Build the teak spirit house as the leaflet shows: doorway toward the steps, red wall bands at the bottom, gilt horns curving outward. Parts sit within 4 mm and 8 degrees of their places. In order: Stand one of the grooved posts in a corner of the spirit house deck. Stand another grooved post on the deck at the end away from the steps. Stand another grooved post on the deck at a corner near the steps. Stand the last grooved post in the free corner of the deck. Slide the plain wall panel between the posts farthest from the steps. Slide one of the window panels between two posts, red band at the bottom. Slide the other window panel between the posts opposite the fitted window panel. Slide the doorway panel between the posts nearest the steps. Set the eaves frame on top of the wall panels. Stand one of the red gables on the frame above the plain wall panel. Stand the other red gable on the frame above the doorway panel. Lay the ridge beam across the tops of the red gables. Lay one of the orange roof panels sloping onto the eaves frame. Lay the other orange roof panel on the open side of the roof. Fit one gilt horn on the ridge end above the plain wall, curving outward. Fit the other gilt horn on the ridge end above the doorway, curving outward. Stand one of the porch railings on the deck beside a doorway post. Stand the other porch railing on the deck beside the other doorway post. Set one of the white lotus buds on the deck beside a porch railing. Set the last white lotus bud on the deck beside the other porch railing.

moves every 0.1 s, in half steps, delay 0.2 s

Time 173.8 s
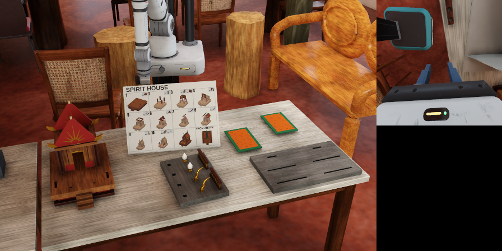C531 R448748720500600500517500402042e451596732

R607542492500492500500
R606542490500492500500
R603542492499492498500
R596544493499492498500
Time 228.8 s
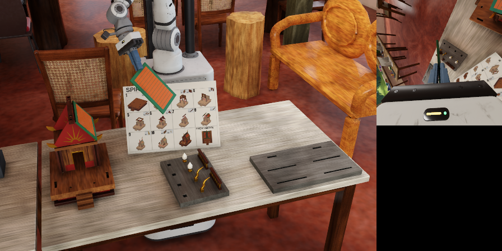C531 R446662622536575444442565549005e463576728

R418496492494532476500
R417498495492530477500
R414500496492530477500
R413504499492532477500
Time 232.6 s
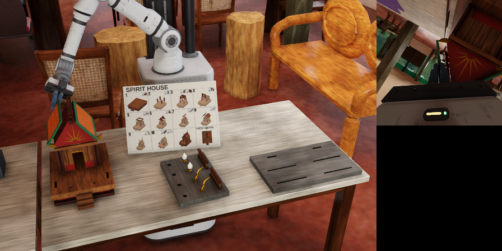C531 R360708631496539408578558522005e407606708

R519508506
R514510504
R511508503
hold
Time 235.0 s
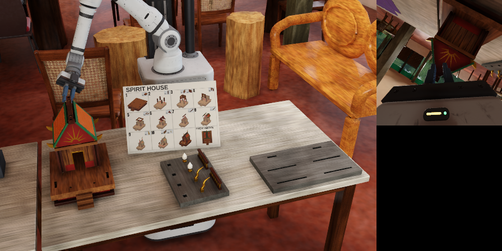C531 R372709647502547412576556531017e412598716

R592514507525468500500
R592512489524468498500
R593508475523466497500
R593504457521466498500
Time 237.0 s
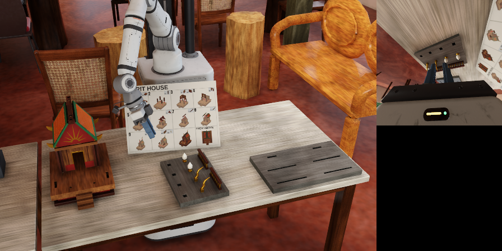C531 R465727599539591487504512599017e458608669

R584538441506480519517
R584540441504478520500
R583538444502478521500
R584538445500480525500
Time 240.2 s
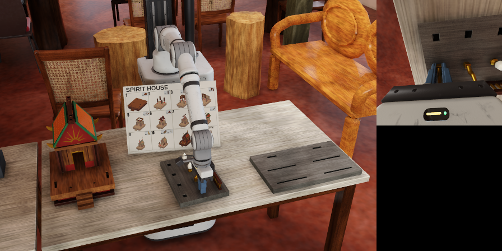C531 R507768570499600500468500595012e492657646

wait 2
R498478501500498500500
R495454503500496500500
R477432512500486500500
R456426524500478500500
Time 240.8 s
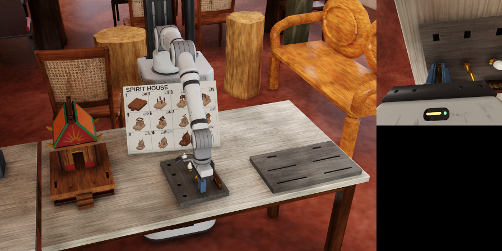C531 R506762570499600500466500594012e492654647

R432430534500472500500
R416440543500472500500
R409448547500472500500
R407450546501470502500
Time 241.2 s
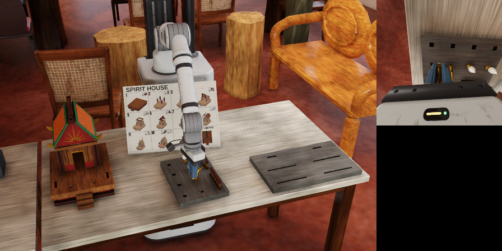C531 R494750577500600499450501587012e484635652

R407450546503470501500
R408450548503470501500
R408450548500472500500
R407448546500472500500
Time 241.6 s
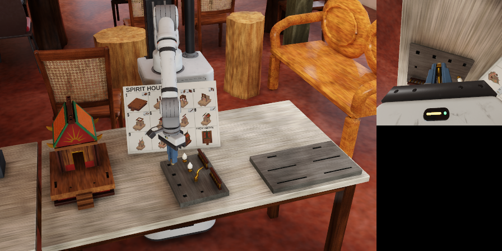C531 R474739586500600500432500574012e474621658

R407448546501472502500
R407450546501470502500
R408450548501470502500
R408450548501472502500
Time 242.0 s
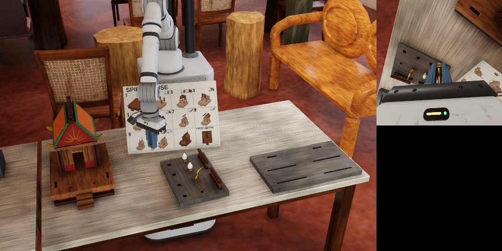C531 R455729596500600499418500558012e463609667

R408450545501472502500
R408450545500470500500
R408450545502470499500
R408448548503472501500
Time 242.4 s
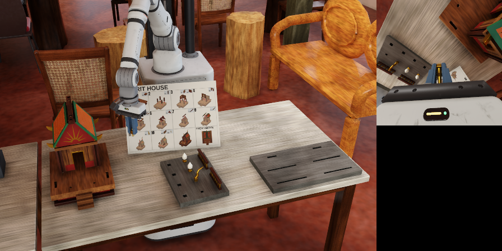C531 R433717607500600499407501537012e455601677

R407450546501472502500
R408450545501470502500
R408450545501470502500
R408450545501472502500
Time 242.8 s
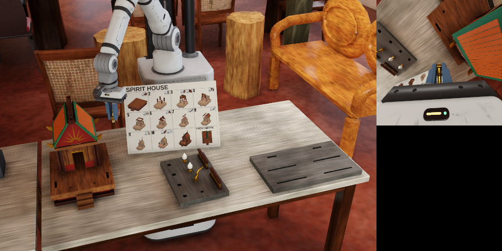C531 R416708616500600500402500519012e447596686

R409450547500472500500
R408450548500470500500
R407448546501470502500
R408452545501472502500
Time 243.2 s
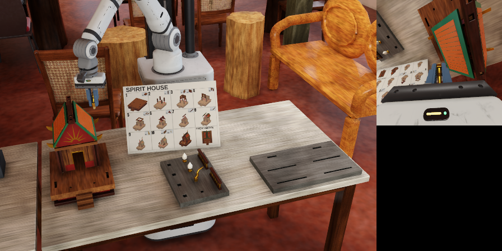C531 R397697625500600499400500498012e441592694

R414458542501474502500
R422468540500476500500
R439492531500480500500
R459516520501486502500
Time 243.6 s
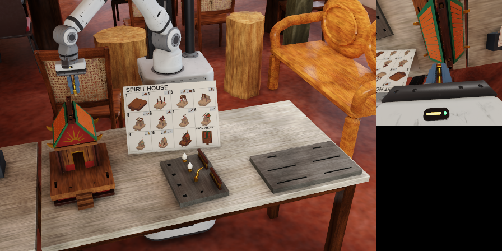C531 R377688635500600499403500477012e435592699

R480520509501494502500
hold
hold
hold
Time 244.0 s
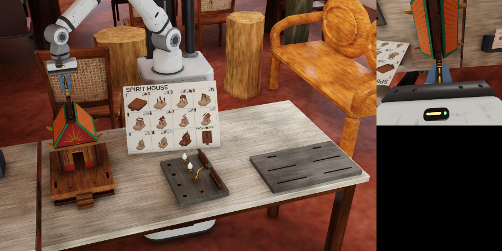C531 R373691637500600500404500472012e432593699

hold
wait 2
R498506501497500499500
R498514501496498497500
R499518503
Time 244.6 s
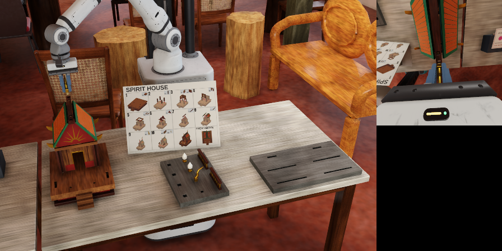C531 R373691637500600499404500473012e432593699

R500516500
R500516500
R500516500
hold
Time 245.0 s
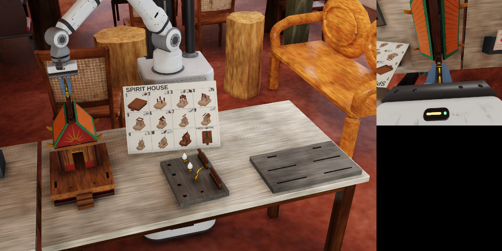C531 R373695637501600498404500472012e430594699

R500504500
hold
hold
R500500500500500500536
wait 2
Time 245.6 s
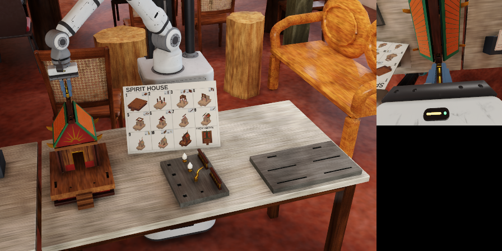C531 R373696637501600498404500472012e430595698

hold
hold
hold
hold
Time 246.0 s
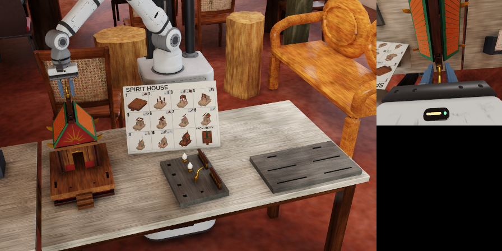C531 R373696637501600498404500472043e430595698

hold
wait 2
R500478500
R500456500
R500438500
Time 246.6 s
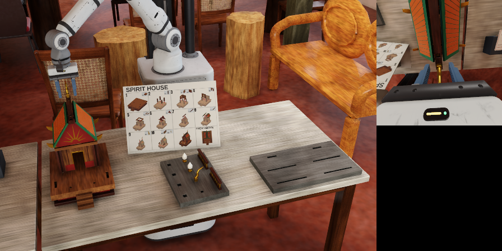C531 R373696637501600498404501472048e430594699

R501434502
R500428500500504500500
R504426500500510500486
R515438494500518500500
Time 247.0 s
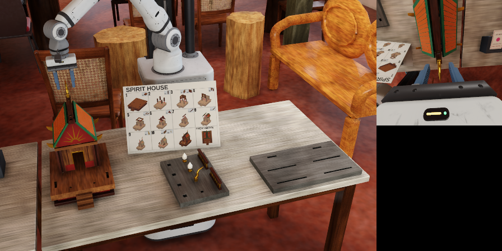C531 R373683637501600498404500472048e434591702

R532460487500524500500
R554494478500528500500
R573526472500528500500
R584544466500528500500
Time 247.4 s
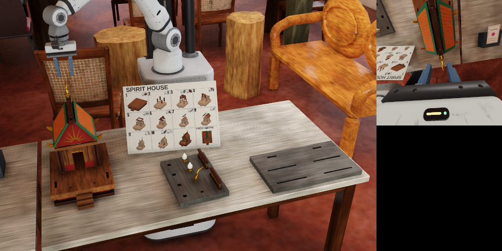C531 R380673635500600498401500489034e438588704

R588552466501528497500
R590554465501528497500
R590556465500528500500
R590554465500528500500
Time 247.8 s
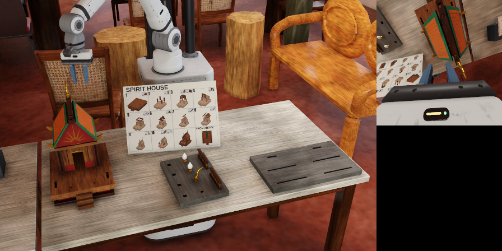C531 R396681629500600498400500507034e445588701

R590554465499530498500
R588552466499530498500
R588554466500528500500
R591554467500528500500
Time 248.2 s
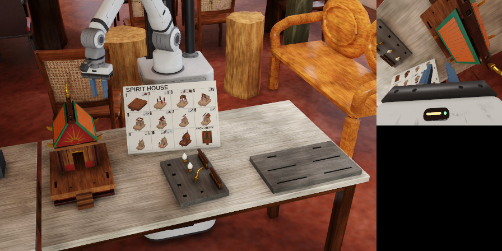C531 R416694620500600498405500530034e450589695

R590554465499528498500
R590554465499528498500
R590554465499528498500
R590554465501528497500
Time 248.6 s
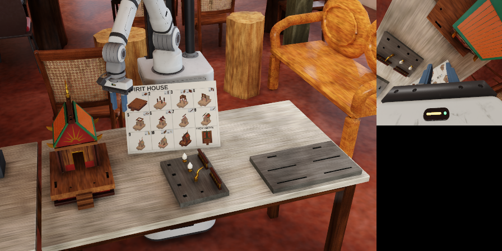C531 R433704614499600499411500547034e456593687

R588552466501530497500
R588552466500530500500
R590552465500528500500
R590554465499528498500
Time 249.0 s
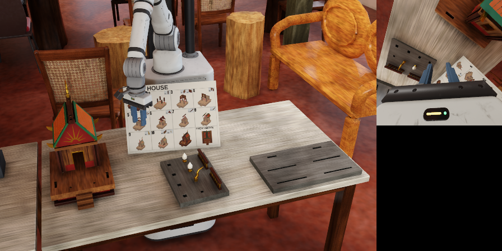C531 R454717605499600500425500566034e464599677

R589554463499528498500
R588554466499528498500
R590554465500528500500
R590554465500528500500
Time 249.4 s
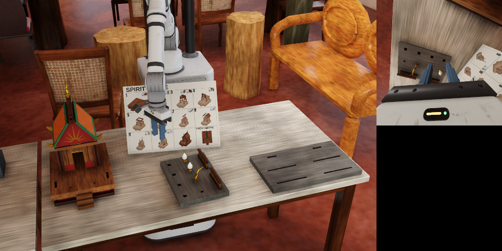C531 R473729598499600500440500580034e473608668

R590554465499528498500
R587554467499528498500
R580554468499526498500
R562550476499520498500
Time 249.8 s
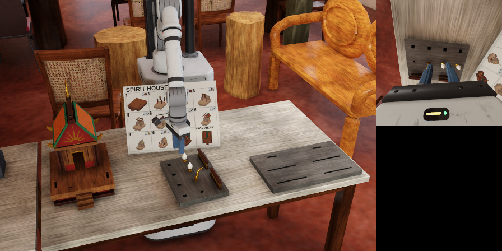C531 R490739591499600500456500590034e483620660

R540542485499512498500
R518524495
R504508498
hold
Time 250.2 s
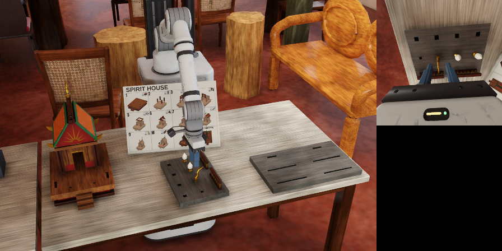C531 R501749587500600500467500595034e489628656

hold
hold
R500514500
R499530498
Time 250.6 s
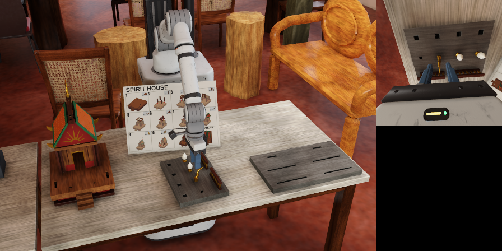C531 R501749587500600500467500594034e489628656

R499544498
R500550500
R499554503
R500552500
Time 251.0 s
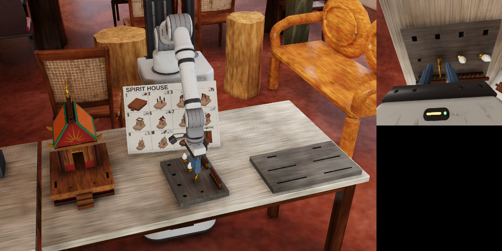C531 R501757586500600500467500594034e489634653

R499546498
R500536500
R500520500
R500506500498500501500
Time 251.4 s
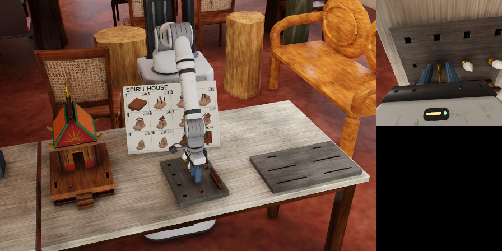C531 R501767586500600500467500594034e490641650

hold
R501500502500500500466
hold
hold
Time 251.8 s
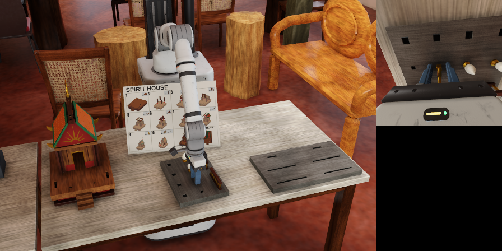C531 R501768586500600500467500594027e490641650

hold
hold
hold
hold
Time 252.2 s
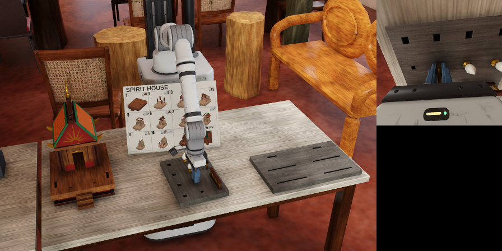C531 R501768586500600500467500594012e490642650

hold
R498478501
R498452501500504500500
R489426501500516500500
R477414503501528502500
R449414503500536500500
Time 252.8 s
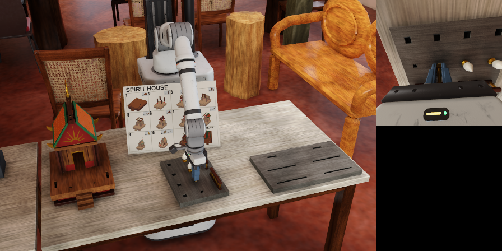C531 R501762587500600500469500595012e489635652

R425424504500538500500
R410436506502538499500
R407440505502536499500
R405444506500536500500
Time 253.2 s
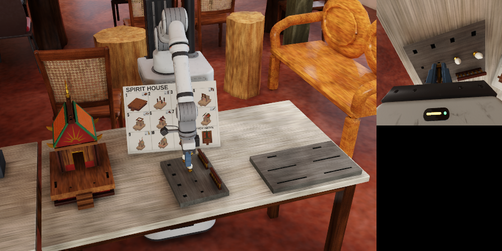C531 R489745587500600499494501600012e480623657

R404442507501536502500
R404442507501536502500
R404442504500536500500
R404442504500536500500
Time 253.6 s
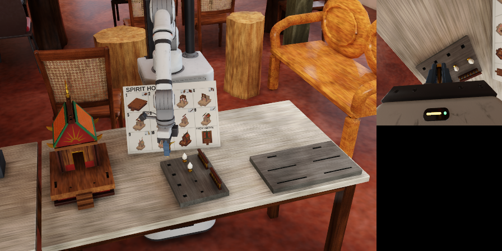C531 R466731589500600500524500597012e470615662

R404442507500536500500
R404442507500536500500
R404444507500536500500
R404444504500536500500
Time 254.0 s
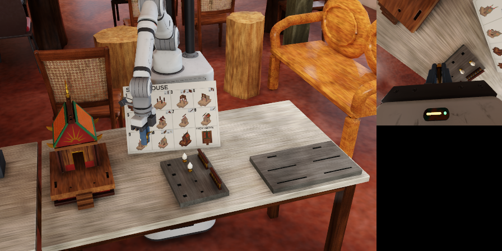C531 R449721590500600500546500589012e459610667

R404444504501536502500
R404442504501536502500
R404442507500536500500
R404442507500536500500
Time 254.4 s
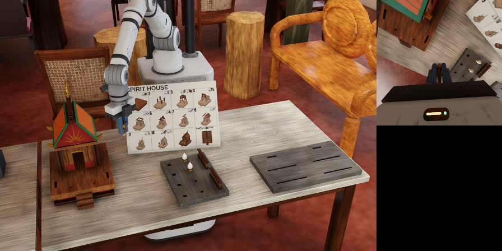C531 R429709591500600500567500574012e451608671

R403442505500536500500
R404444504500536500500
R404446504500536500500
R410452506500534500500
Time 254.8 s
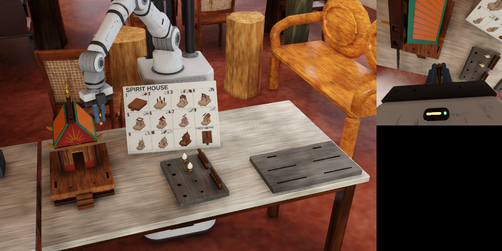C531 R408697592500600499584500554012e442608674

R419464505500530500500
R438492504501522502500
R457514500501514502500
R479518500500508500500
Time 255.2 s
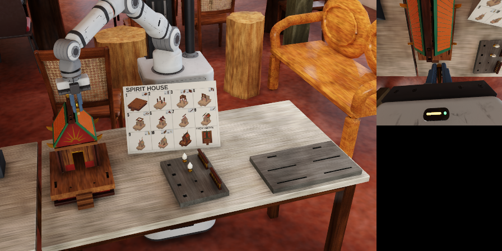C531 R389688593500600500595500531012e434613673

hold
hold
hold
hold
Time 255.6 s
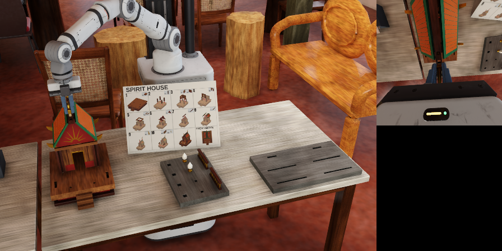C531 R386690593500600500596500528012e432615673

hold
hold
R500508500503500501500
R499516498506498503500
R499520498
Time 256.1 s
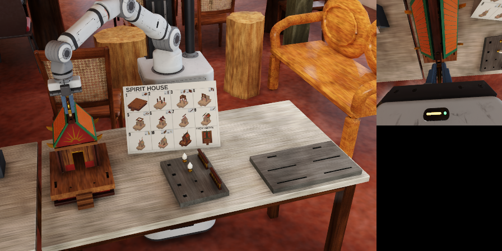C531 R386691593500600500596500528012e432615672

R499516498
R498516501
R498516501
R500512500
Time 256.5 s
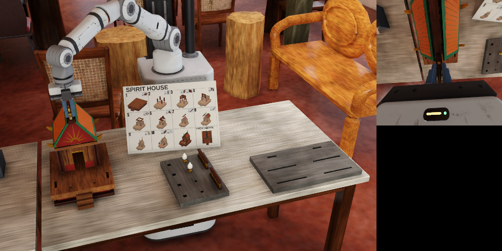C531 R386695593499600502596501529012e432617671

hold
hold
hold
R500500500500500500536
hold
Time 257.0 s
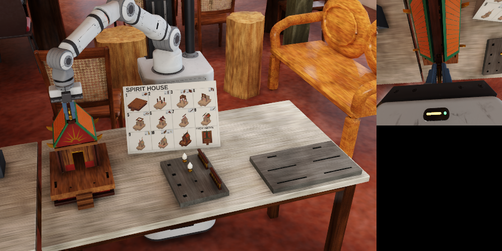C531 R386696593499600502596500529012e432617671

hold
hold
hold
hold
hold
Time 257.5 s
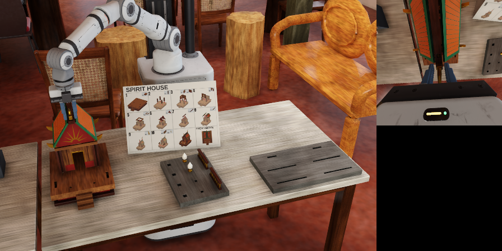C531 R386696593499600502596500529035e432617671

hold
hold
hold
R500476500
R500454500
